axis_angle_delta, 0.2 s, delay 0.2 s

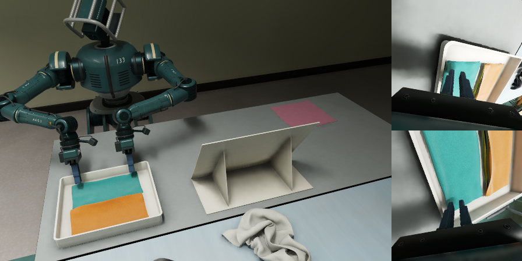R 566 -146 46, 42 4 -91, 90 7 42, 13. L 551 54 48, 42 4 -91, 90 7 42, 13. Base. Camera 1537 112 807, -83 17 -53, 22 98 -2

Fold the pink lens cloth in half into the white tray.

right position: -0.7 0.0 1.9; rotation: -0.93 0.33 0.13 0.2
left position: -0.7 0.0 1.9
base: 0.0 0.0 0.0
